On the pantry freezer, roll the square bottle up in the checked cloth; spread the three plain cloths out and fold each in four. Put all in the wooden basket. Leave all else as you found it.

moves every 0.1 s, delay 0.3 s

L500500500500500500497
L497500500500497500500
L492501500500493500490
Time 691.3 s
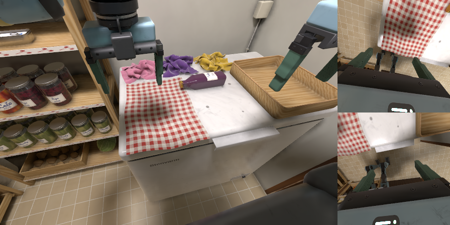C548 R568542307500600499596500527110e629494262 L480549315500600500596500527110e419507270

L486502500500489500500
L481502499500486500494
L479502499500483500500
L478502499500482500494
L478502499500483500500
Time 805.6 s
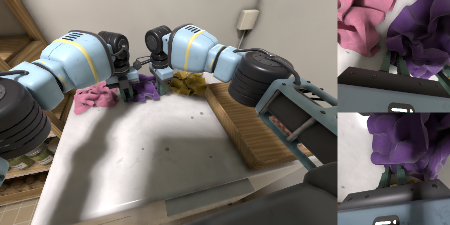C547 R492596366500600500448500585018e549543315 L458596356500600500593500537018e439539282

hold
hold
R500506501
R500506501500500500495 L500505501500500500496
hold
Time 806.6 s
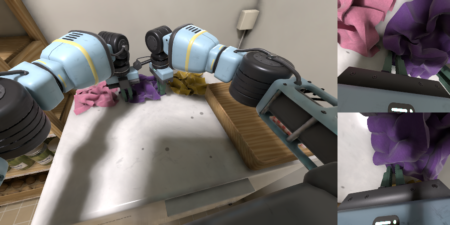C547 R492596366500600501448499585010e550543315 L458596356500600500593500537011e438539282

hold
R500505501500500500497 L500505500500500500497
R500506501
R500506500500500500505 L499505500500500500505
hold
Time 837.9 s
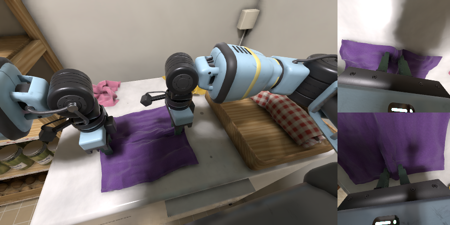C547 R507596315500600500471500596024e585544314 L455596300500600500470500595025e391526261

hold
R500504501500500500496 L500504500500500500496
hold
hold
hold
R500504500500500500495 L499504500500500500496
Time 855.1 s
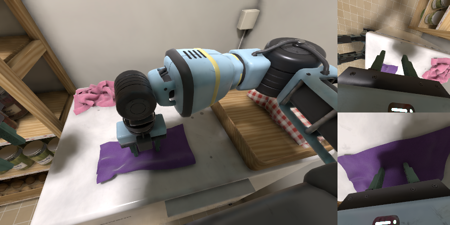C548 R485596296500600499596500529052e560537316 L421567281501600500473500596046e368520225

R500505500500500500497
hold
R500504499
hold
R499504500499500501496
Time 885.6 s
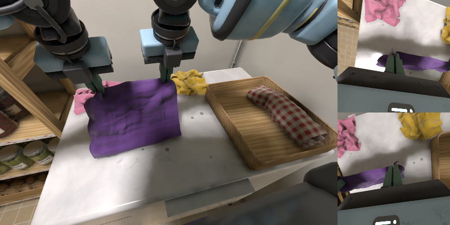C548 R498554331492595530596500527002e579518312 L456553319491595529596501527002e398512261

R498472508508500502500e499486495 L498472511508500503500
R498472509507500502500e499484494 L498472510507500502500
R498473509506500501500 L498473509506500501500
R498475508506500501500 L498475508505500501500
R498478507506500502500 L498478508505500502500
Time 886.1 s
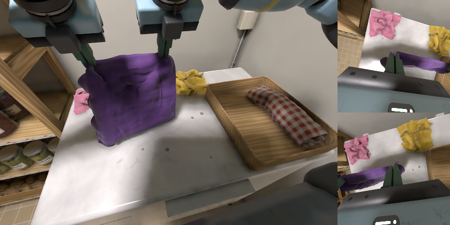C548 R497538336488589543596500527002e578511310 L455538325487589543596501527002e400505259

R498483506505500501500 L499482506505500502500
R499487505503500501500 L499487504504500501500
R499493503502500501500 L499494502
hold
hold
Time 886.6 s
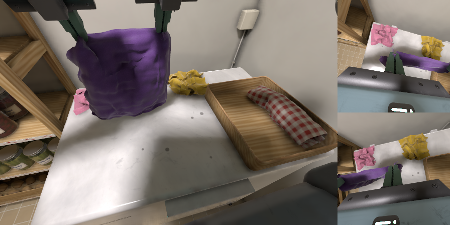C548 R495526340486584552596500527002e577505307 L454526329484584551596501527002e402500258

L500500500
hold
hold
hold
hold
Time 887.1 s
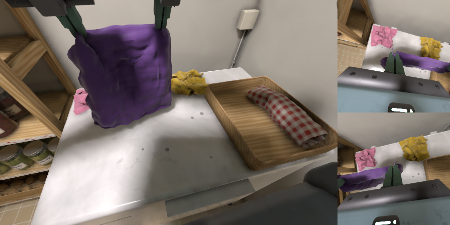C548 R495525341485584553596500527002e577505307 L454525329485584552596501527002e402500257

hold
hold
hold
hold
hold
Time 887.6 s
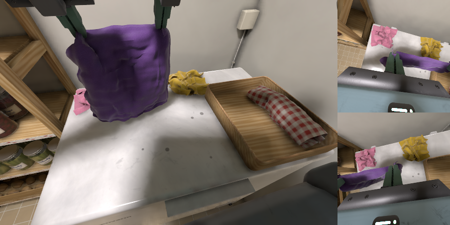C548 R495525341485584553596500527002e577505307 L454525329485584552596501527002e402500257

hold
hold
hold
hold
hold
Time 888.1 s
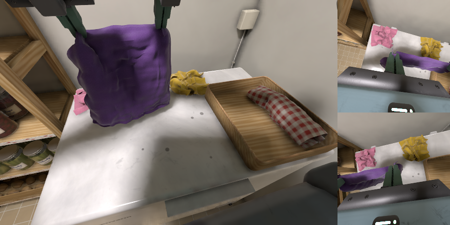C548 R495525341485584553596500527002e577505307 L454525329485584552596501527002e402500257

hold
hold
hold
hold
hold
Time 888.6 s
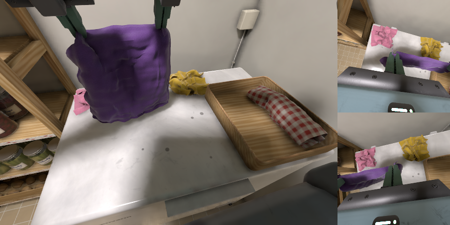C548 R495525341485584553596500527002e577505307 L454525329485584552596501527002e402500257

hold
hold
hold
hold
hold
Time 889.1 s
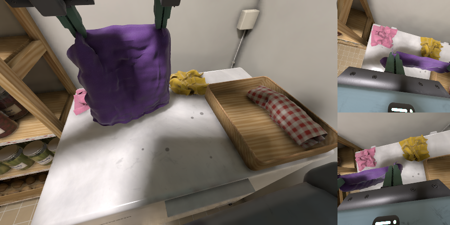C548 R495525341485584553596500527002e577505307 L454525329485584552596501527002e402500257

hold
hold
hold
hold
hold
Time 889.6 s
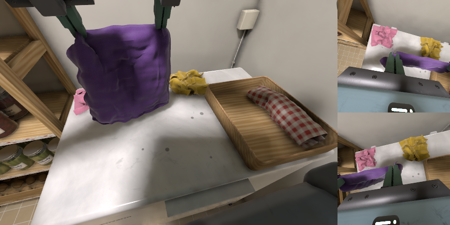C548 R495525341485584553596500527002e577505307 L454525329485584552596501527002e402500257

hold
R501502495498500499500 L501502495499500499500
R502504489497500499500 L503504490498500499500
R503507485497500499500 L504507485497500499500
R505511483497500499500 L505511482497500499500
R505514482495500499500 L505514482496500498500
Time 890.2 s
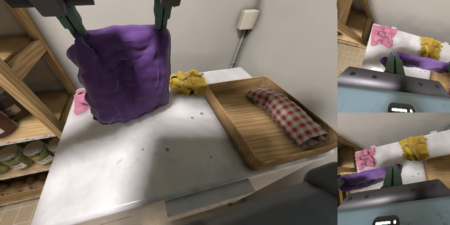C548 R495525340485584552596500527002e577505307 L454525329485584552596501527002e402500257

R504515482494500499500 L505515483495500498500
R504516484494500499500e504502500 L504516484494500498500e496502498
R504516485495500498500 L504517485494500499500
R504517485496500498500 L504517486495500499500
R503518486496500499500 L504518486496500499500
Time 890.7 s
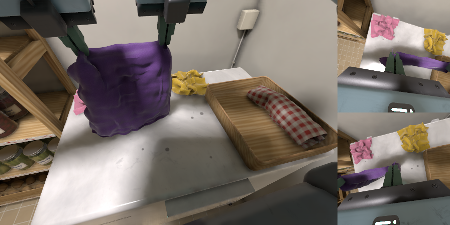C548 R498531331487588545596500527002e579507308 L456531319487588546596500527002e399502256

R503518486495500499500 L504517486496500498500
R504517485495500499500 L504517485495500498500
R504517485495500499500 L504517485495500499500
R504517485494500499500 L504517485495500499500
R504517485494500498500 L504517485494500498500
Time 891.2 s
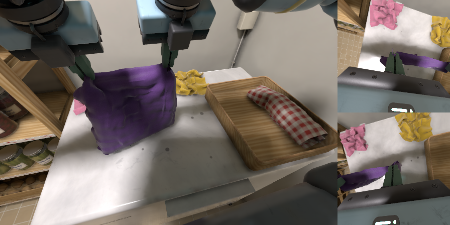C548 R500541323490592537596500527002e581510309 L459541311490592538596500527002e397504256

R504517485495500498500 L504518485494500498500
R503517485495500499500 L504517485495501499500
R504517485494500499500 L504517485494500499500
R504517485494500498500 L504517485494500498500
R504517485494500498500e501505501 L504517485494500498500e498505501
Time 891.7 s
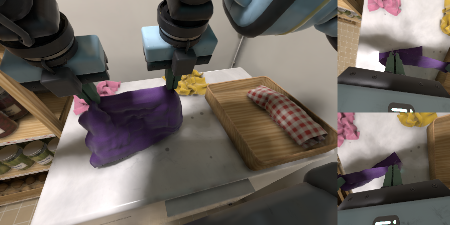C548 R503550314493596528596500527002e582514310 L461550303492596528596500527002e395508257

R504517484494500498500 L504517484494500498500
R504516484494500499500 L504516484494500499500
R504515485494500499500 L504515486494500499500
R503513488494500499500 L504513488495500498500
R502510490495500499500 L502510490496500498500
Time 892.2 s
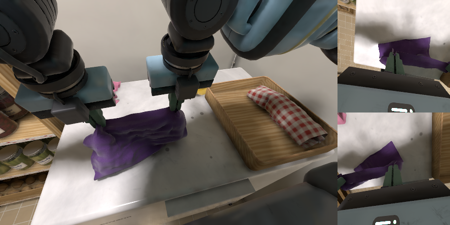C548 R505559307495598519596500527002e583518311 L463559295495598519596500527002e394512258

R502507492497500499500 L501507493496500499500
R501503496498500499500 L501504496
hold
R500500500
hold
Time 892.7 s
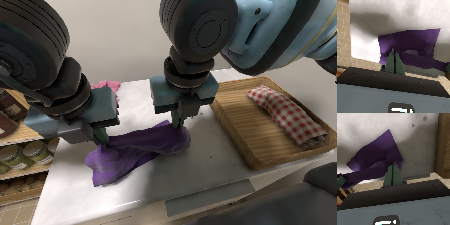C548 R507566299498600509596500526002e583522312 L465566288498600509596500527002e393516259

hold
hold
hold
hold
R500495503502500501500 L501494502501500500500
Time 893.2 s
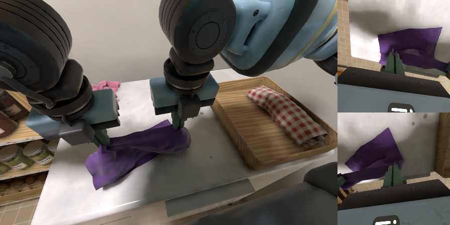C548 R507566299498600508596500526002e583522312 L465567288498600508596500527002e393516259

R500489506503500501500 L501488504502500501500
R500484508504499501500 L501483507504500501500
R500481511504499501500 L501480510505500501500
R499479512505500501500 L500479512505500501500e505486497
R499479513505500501500 L500480513504500502500
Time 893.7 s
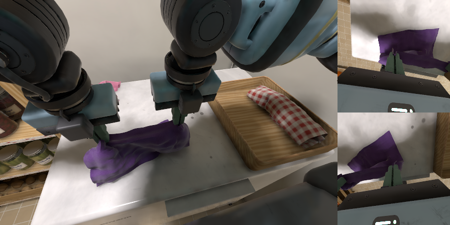C548 R507563301497599511596500527002e583521312 L465563289497599510596500527002e394514259

R498480513505500501500 L499480513504500502500
R498481514505500501500e501488496 L498480514505500501500
R497481514505500502500 L497481515505500501500
R497481514504500502500 L497481515505500501500
R497482514505501502500 L496482516505501502500
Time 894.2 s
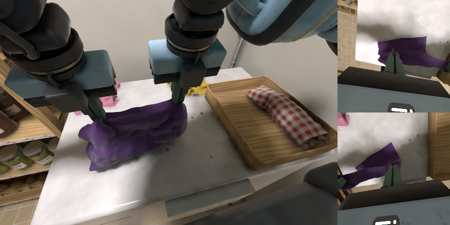C548 R506552308495598519596500527002e584516310 L465552296494598519596500527002e397508258

R496483515505502502500 L496483517505501502500
R496483515505502502500 L496483518505501502500
R496483514505501501500 L495483518505502502500
R496484514505501501500 L495484518505502502500
R496485514504501502500 L495485518504501502500
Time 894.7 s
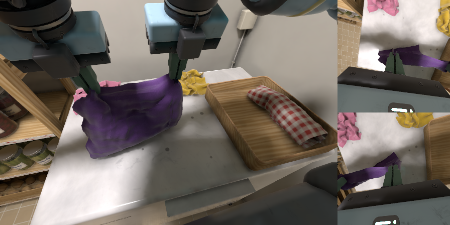C548 R504542316492596528597501525002e583511308 L463542305492596528597501526002e399504258

R497485515505501502500 L495485519504501502500
R497486515505502502500 L495486519505501501500e504493499
R496486515505502502500 L494486520505501501500
R495487516505501502500 L494487521505502502500
R495489517505501502500 L494490522505502502500
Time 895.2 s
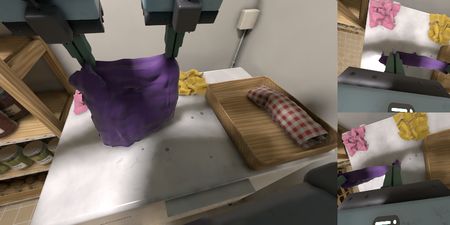C548 R502534323490593536597502524002e581508307 L460534314490593535597502523002e402502258

R496490518505502502500 L495490522506501502500
R496491519505502502500 L495491522505501502500
R495492519504501502500e497495498 L494492522504502502500
R495493519504501502500e495496499 L494493523504501502500
R495493519504501502500e496499500 L494493522505501502500
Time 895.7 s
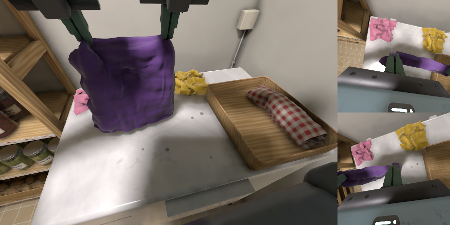C548 R499527333487588545598503521002e579506307 L457527327487588545598503521002e404500259

R495495518504501502500 L495494521504501502500
R495496517504501502500 L495496519504501501500
R496497513503501501500 L496497515504501501500
R498498509503501501500 L497499510
R499499505 L499499505501500501500
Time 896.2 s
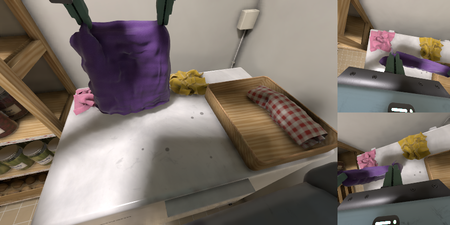C548 R496523343485584552598505519002e577504307 L454523339485585551598505519002e407500261

hold
hold
hold
L499500500
hold
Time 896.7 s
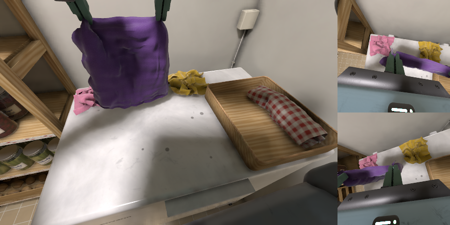C548 R495522347485582555598506518002e576505307 L453522343485583554598506519002e409501262

hold
hold
hold
hold
hold
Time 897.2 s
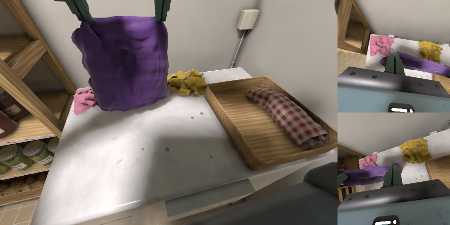C548 R495522347485582555598506518002e576505307 L452522343485583554598506519002e409501262

hold
hold
hold
hold
hold
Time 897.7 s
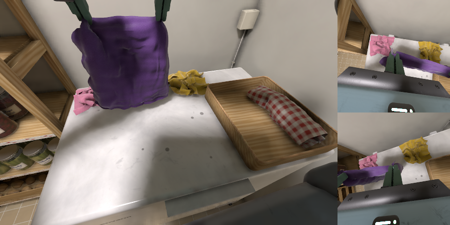C548 R495522347485582554598506518002e576505307 L452522343485583554598506519002e409501262

R500501499 L500501499
R500505496498500499500 L501505495499500499500
R501510493497499499500 L501510491498500499500
R501514488497499499500 L502514486497500499500
R503517484496499498500 L503517482496500498500
